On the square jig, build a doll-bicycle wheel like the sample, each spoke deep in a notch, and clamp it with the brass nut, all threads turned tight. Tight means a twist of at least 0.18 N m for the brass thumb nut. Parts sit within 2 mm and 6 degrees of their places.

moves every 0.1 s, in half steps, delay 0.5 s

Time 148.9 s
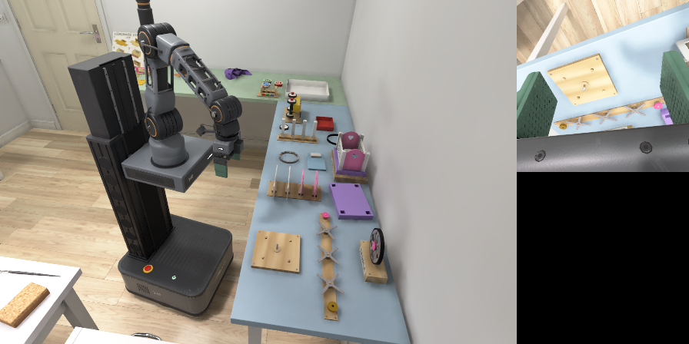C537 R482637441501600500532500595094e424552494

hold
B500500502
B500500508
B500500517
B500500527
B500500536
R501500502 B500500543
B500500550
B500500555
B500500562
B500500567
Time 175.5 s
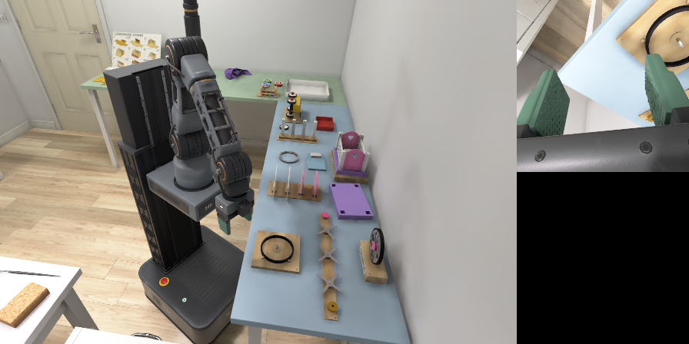C537 R493654395501600499570500572069e455553453

B507500539
B506500530
B504500521
R499500498500502500500 B503500512
hold
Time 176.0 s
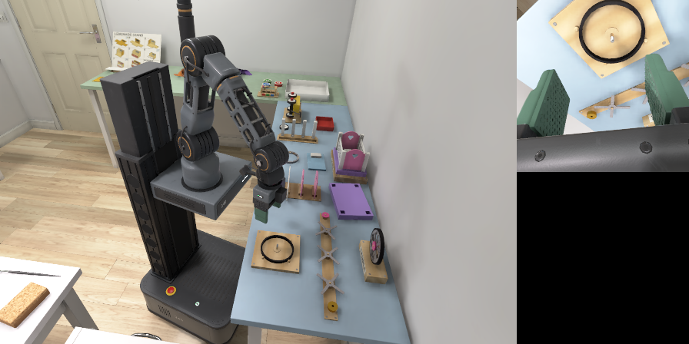C537 R516653409501600499551500586069e466553456

hold
hold
R503502521500500500475 B500500500
R507506545500498500500
R513510571
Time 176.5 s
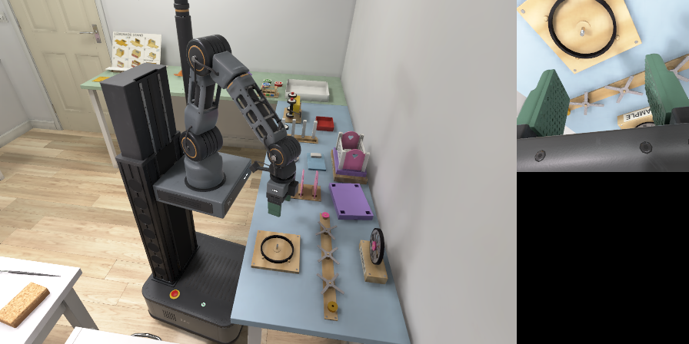C537 R523654413501600499545500589069e469553458

R514514588500498500500
R518516602
R518518608502496499500
R519518610
R518520613
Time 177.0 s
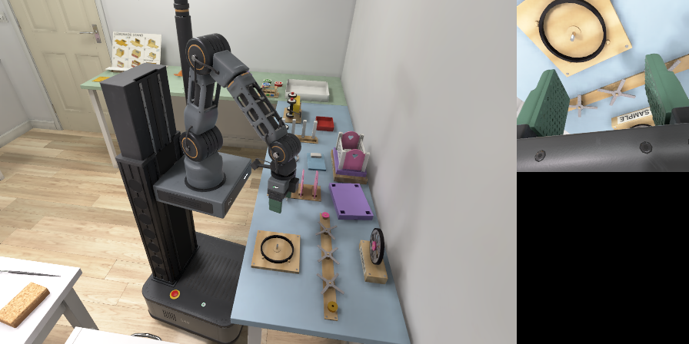C537 R524655422501600499545501590063e468552460

R518520613502498499500
R518522613503496501500
R518520613
R518522613502498499500
R518522613502498499500
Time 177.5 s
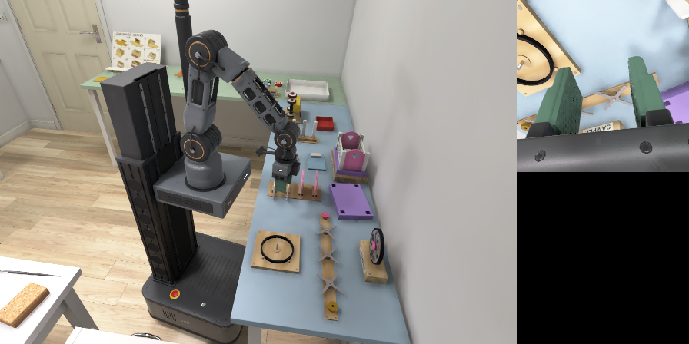C537 R528659450501600499543501590044e467552466

R520522612502496499500
R520522612
R520524612
R520524612503498501500
R520524612
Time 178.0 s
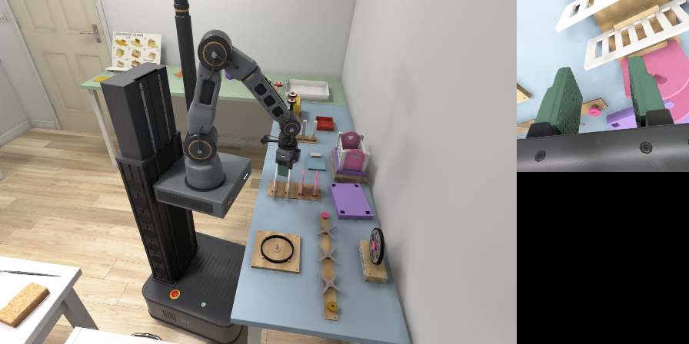C537 R533665479501600499540501591044e475553472

R518526613502498499500
R517528611502496499500
R517530611
R518532608
R518532597502498499500
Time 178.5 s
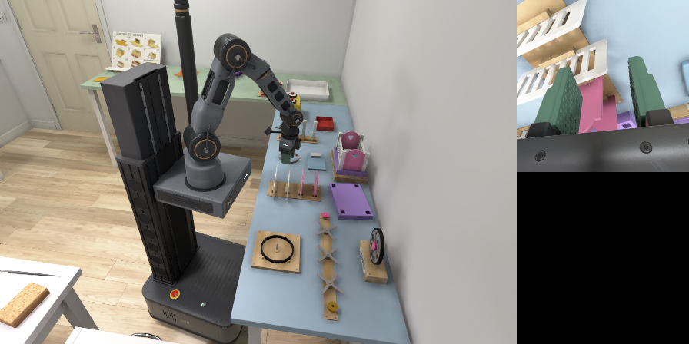C537 R537671508500600499538501592044e486558484

R515530581502496499500
R510528557
R507526534
R504514514
R502504504
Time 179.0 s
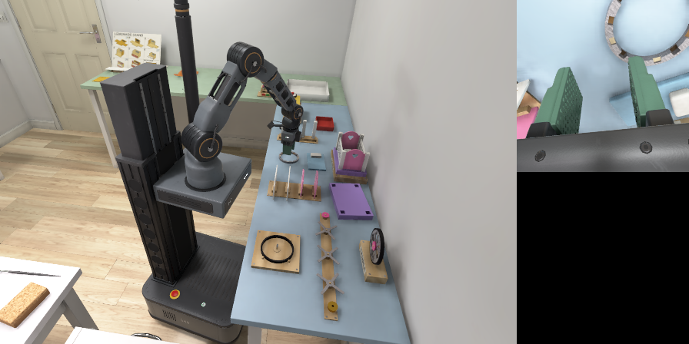C537 R542679536501600499536500593044e495568500

hold
R500500500
R500502500
R502514499500504500500
R504528498501512502500
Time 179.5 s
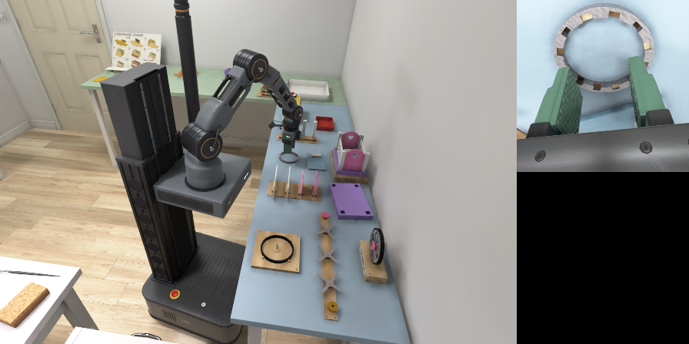C537 R543684545501600500535500594044e498574505

R504534498501516502500
R504532498500514500500
R502530499500508500500
R500528500
R500520500
R500510500500500500511
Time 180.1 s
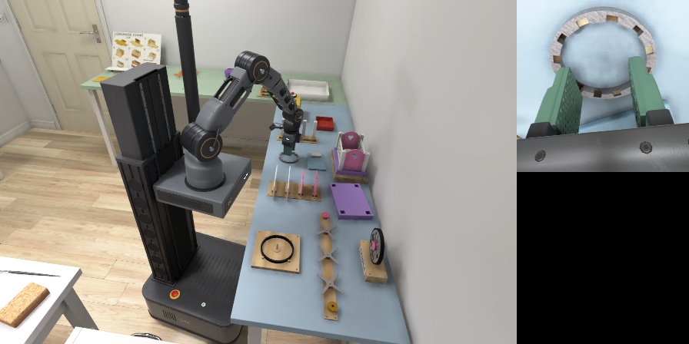C537 R543688544500600500540500591044e499575506

hold
hold
hold
hold
hold
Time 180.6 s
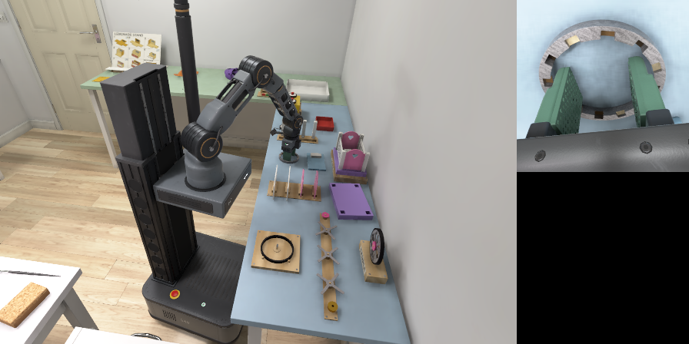C537 R544695544500600500545500589044e502580509

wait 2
R499480498
R498456495
R495432480502502499500
R493418461503506501500
R491420436502508504500
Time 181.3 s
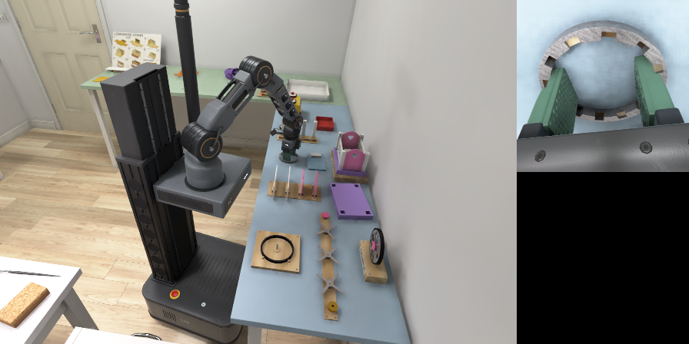C537 R544695544500600500545500589053e502580509

R488432415502508504500
R484446402503510503500
R483458396503510503500
R482468392502508504500
R483476389502508504500
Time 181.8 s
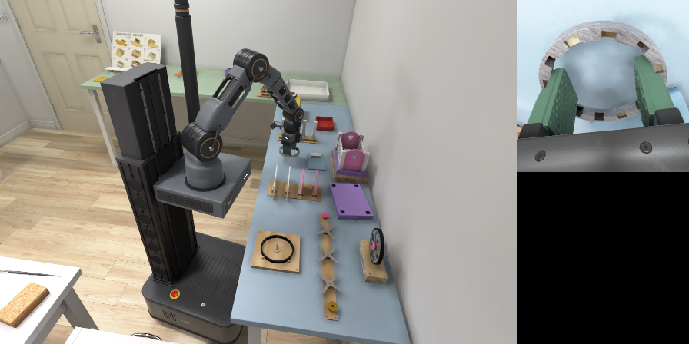C537 R543682540500600501547499588053e497571502

R482482387502510504500
R484488387502510504500
R483492385502510504500
R482496383502508504500
R481498386499508503500
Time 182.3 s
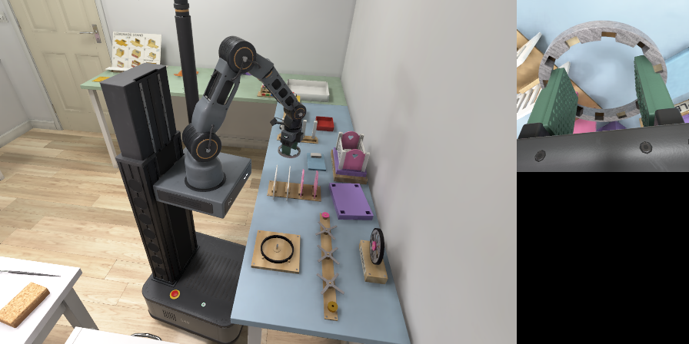C537 R539668515497600505554498584053e486559485

R481502386500510504500
R481506386502510504500
R484508387502508504500
R483510385502508504500
R483512385500508504500
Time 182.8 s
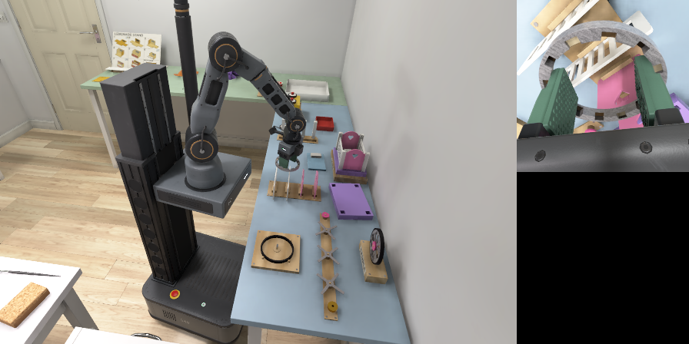C537 R534665482495600508561497579053e477554471

R483516385500510504500
R483520385500510504500
R484524387502508504500
R484530387502508504500
R483536389500510504500
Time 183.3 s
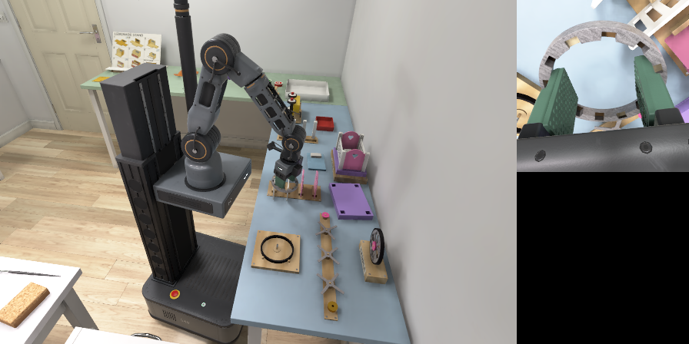C537 R530666455493599510567497574053e477554464

R483542394500510504500
R485546408502508504500
R489550426502508504500
R494546452499508503500
R497538475499506503500
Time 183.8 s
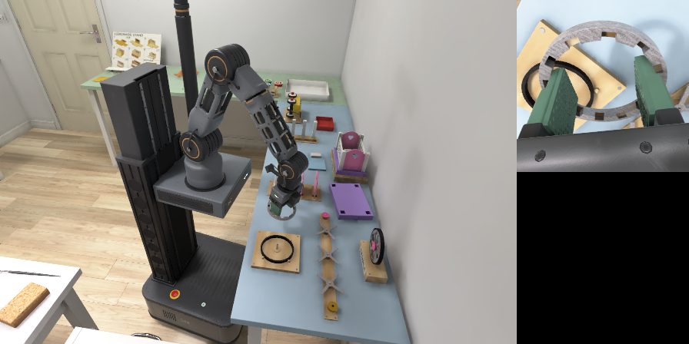C537 R525672423491599513574498567053e485560447

R500522491
hold
hold
hold
R499510498
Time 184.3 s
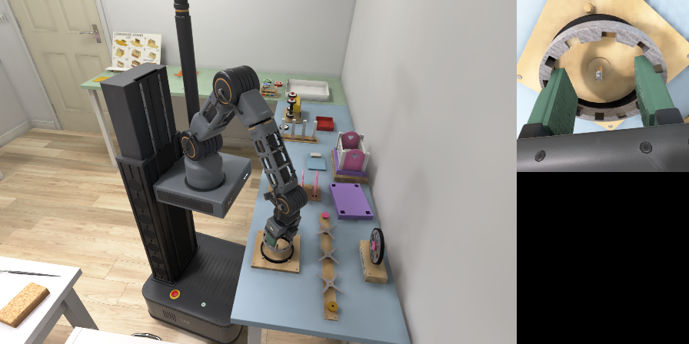C537 R522683405489598516579499562053e490568435

R498518496
R502516495500502500500
R504506494497502499500
R503504497490500493500
R502508499486500489500
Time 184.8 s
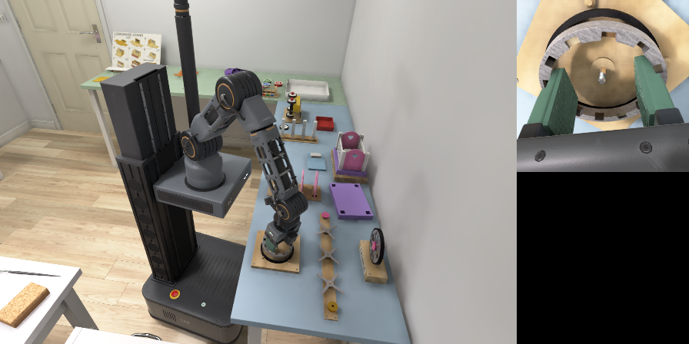C537 R522686404488598515579500561053e491570433

R502510499483500488500
R502508499484500490500
R502506499487500491500
R500506500492500493500
R498508501496500495500
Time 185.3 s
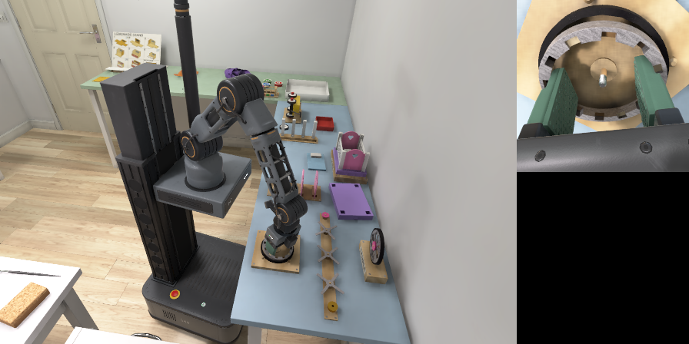C537 R522689403492599511580500560053e491570433

R499510503
R499508503
hold
R498502501500500500492
hold
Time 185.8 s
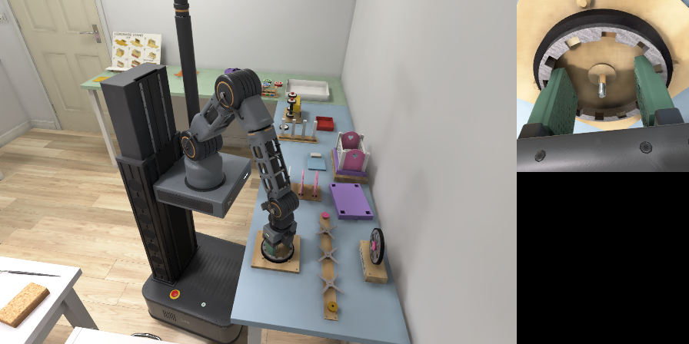C537 R522691403500600500580500560053e491569434

hold
hold
hold
hold
R500482500
R503460501500498500512
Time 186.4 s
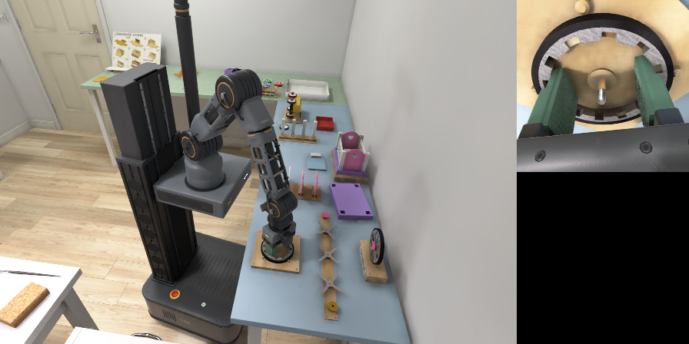C537 R522692403500600500580500560053e491569434

R517436508500490500500
R533428516500482500500
R561440527500476500500
R580462536501472502500
R593484541501470502500
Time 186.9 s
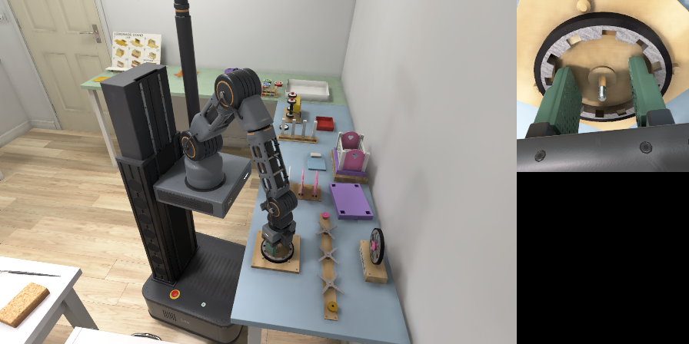C537 R522688403501600500580500561044e489567436

R597500544500468500500
R597514544500468500500
R593522541500470500500
R585526536501470497500
R569526532501470497500
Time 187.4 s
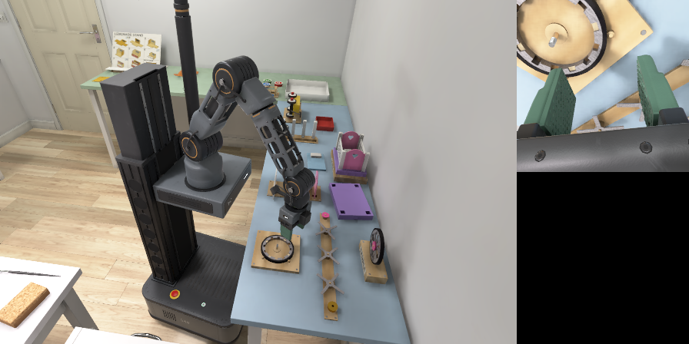C537 R539675411500600500564500577057e491564444

R550522523500472500500
R533518514500478500500
R516510506
R505504502501496497500
hold
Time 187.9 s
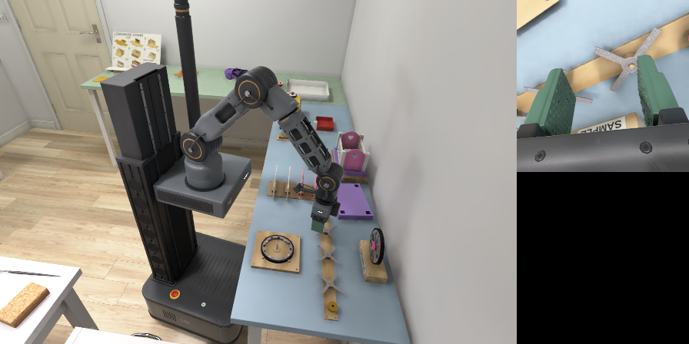C537 R562680421500600500540500592057e505573447

R497500499500500500500
hold
R500504500
R502522499
R504540498
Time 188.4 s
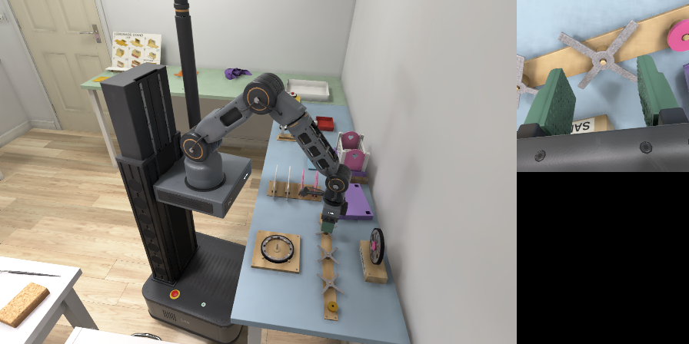C537 R566683423500600500530500595057e508576447

R504538498
R502522499
R500510500
R500508500
hold
hold
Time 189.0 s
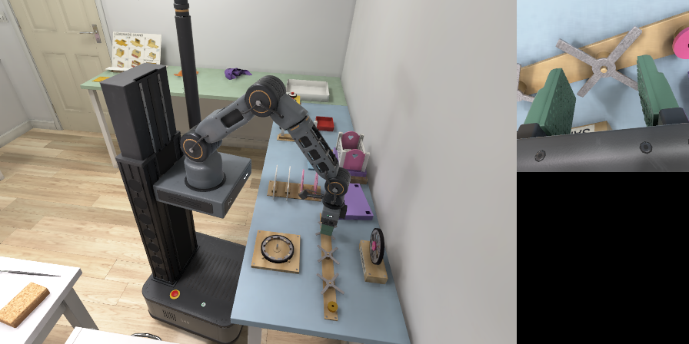C537 R566687423500600500531500595057e510578446

R500498500500502500484
hold
R500500500500500500500
hold
hold
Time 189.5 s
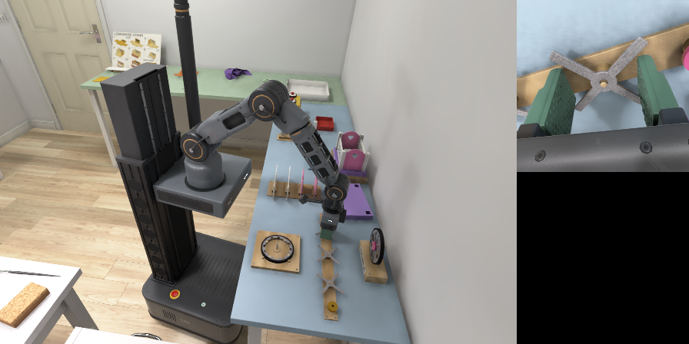C537 R567691423500600500531500595057e512580446

hold
hold
hold
hold
hold
hold
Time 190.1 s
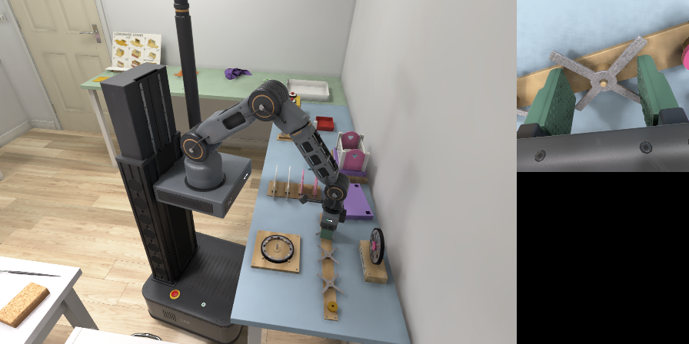C537 R567691423500600500531500595055e512580446

R500500500500500500490
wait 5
R492482497
R481468491500502500500
R452466476500510500500
R426474463500522500500
R407482454500530500500
R402484452501536502500
R399488451501538502500
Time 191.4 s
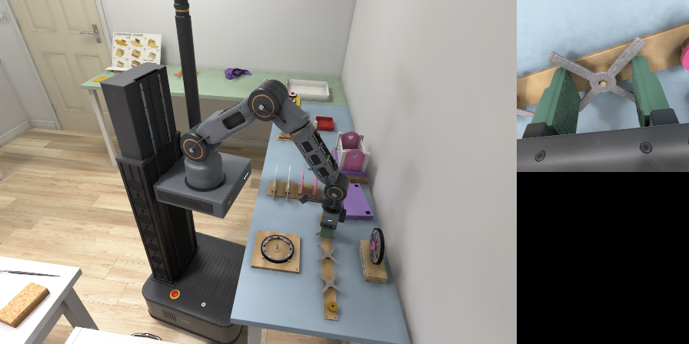C537 R566690423500600500531499595048e511579446

R398492450498538501500
R407496454498538501500
R421498461501536502500
R444504473501532502500
R464508483500528500500
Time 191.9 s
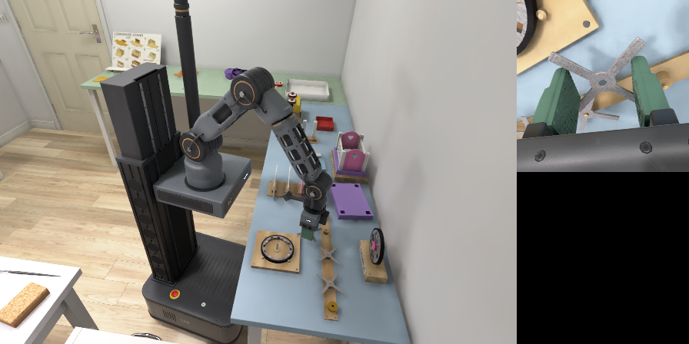C537 R545683412501600501553499585048e496568442

R483506492498516501500
hold
hold
hold
R498508505
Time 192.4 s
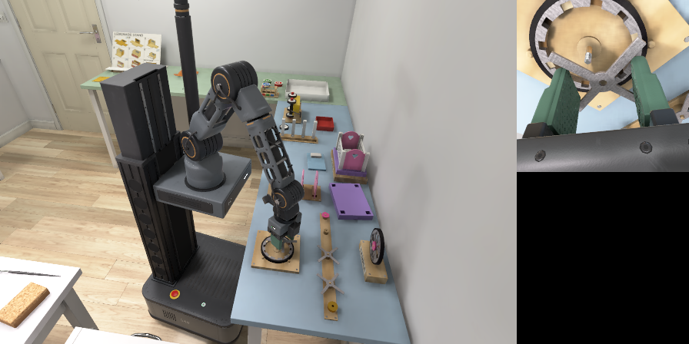C537 R524682402500600501577499563048e487565438

R495514509502500499500
R497518508
R499518503
R500518500
R500516500
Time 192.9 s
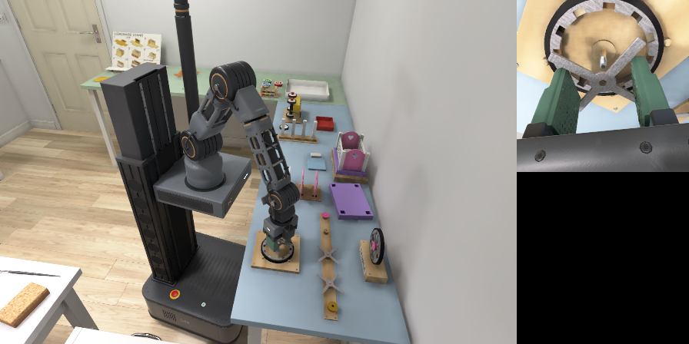C537 R523683402500600500580500560048e487565438

R500512500
R500508500
R500504500
R500502500
hold
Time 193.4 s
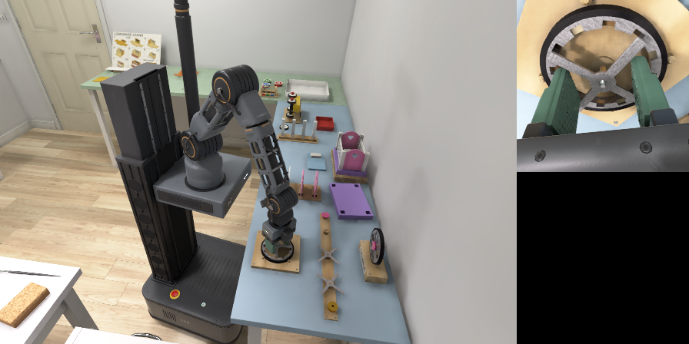C537 R522688403500600501580499560048e489567435

hold
R502500499
R503502501
R503504501
R502506499
R500510500
R500512500500500500510
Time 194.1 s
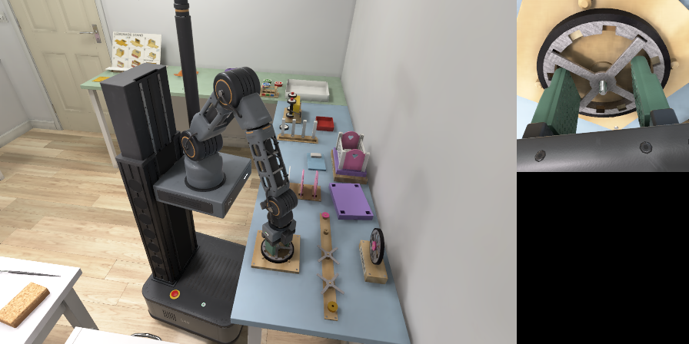C537 R522689403500600501580499560048e490568435

R498508501500500500503
hold
hold
hold
hold
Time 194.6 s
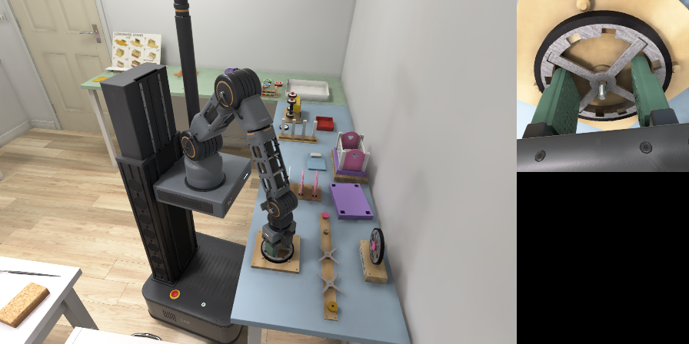C537 R522691403500600501580499560048e490568434

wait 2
R500484500
R502466499500498500506
R514446498500488500500
R531438495500478500500
R553448491500468500500
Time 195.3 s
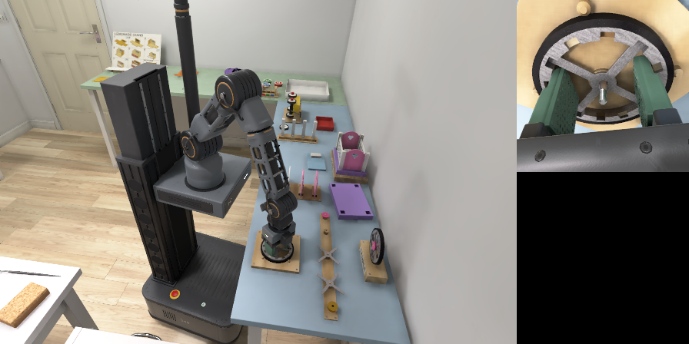C537 R522692403500600501580499560051e491569434

R574464489500462500500
R585486488500462500500
R589500488500462500500
R588512486500460500500
R586518487500460500500
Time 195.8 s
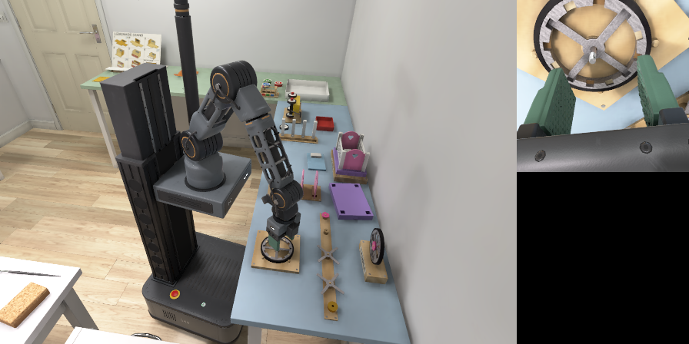C537 R527680402500600500573499568057e487565438

R576520490500462500500
R566522490499462498500
R547520492499466498500
R531516495499472498500
R514508498500484500500
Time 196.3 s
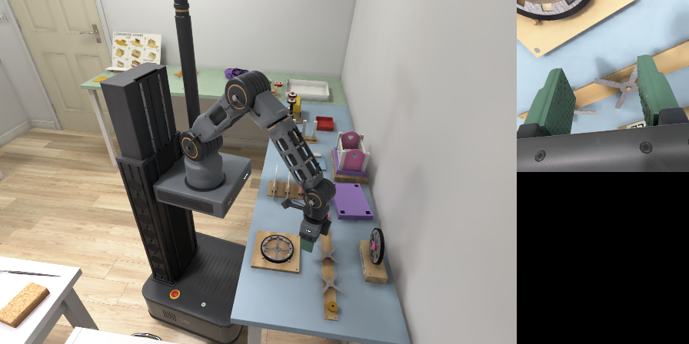C537 R551679399500600501541500591057e500574436

hold
hold
hold
R502520499
R504538500
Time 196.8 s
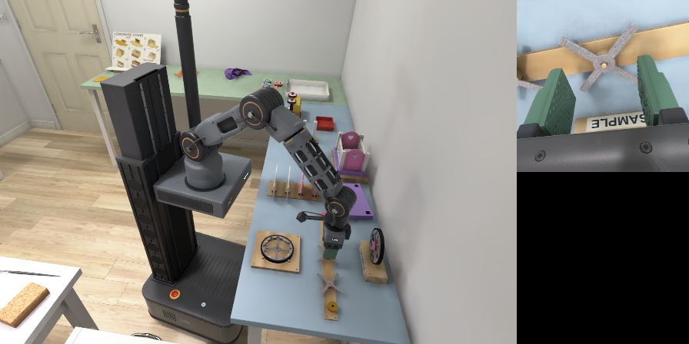C537 R563684397500600500514500599057e507582434

R503534501
R500518500
R500510500
R500508500
hold
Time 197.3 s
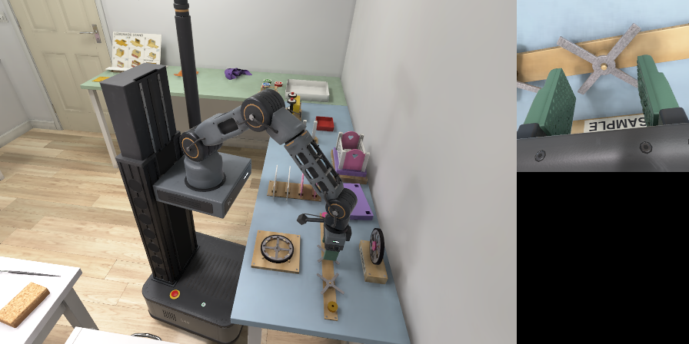C537 R563686397500600500514500599057e508583434

hold
R500500500500498500484
hold
hold
hold
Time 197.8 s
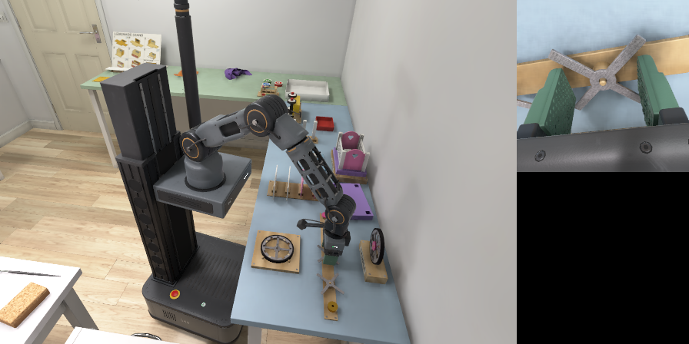C537 R563691397500600500514500599057e509586433

hold
hold
hold
hold
hold
hold
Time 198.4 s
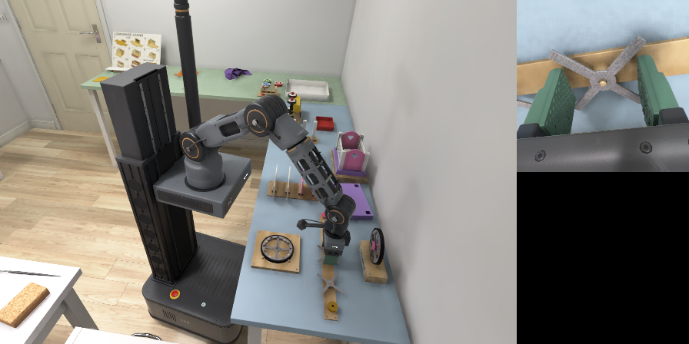C537 R563691397500600500513500599054e509586433

R496484500500500500490
R487470501500502500500
R459466506500506500500
R431474507500510500500
R414480508500512500500
R408484511500514500500
R406488512501516502500
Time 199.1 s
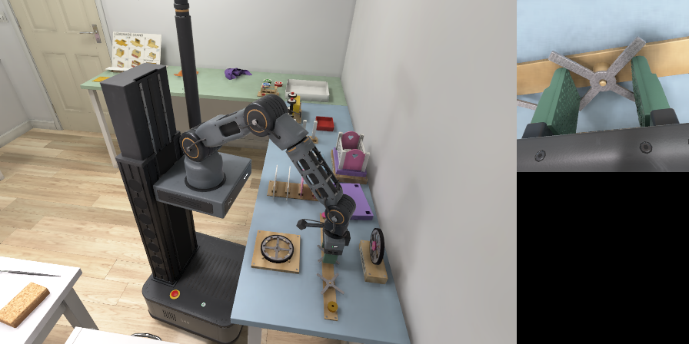C537 R563689397500600500513500599048e508583434

R406490510501516502500
R412494509501516502500
R427500509500516500500
R448506506500514500500
R469508503501512502500
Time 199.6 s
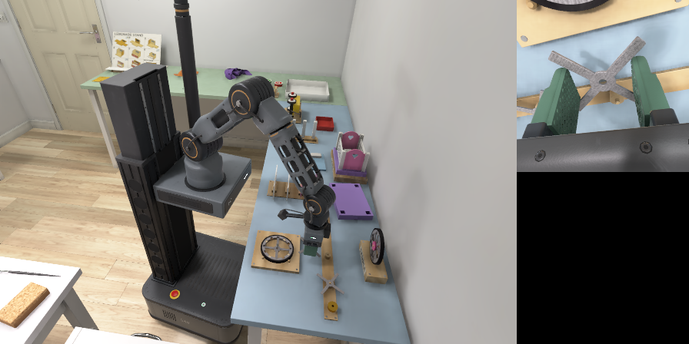C537 R546683399501600500522500597048e498573436

R486504502501508502500
hold
hold
hold
R498508505500496500500
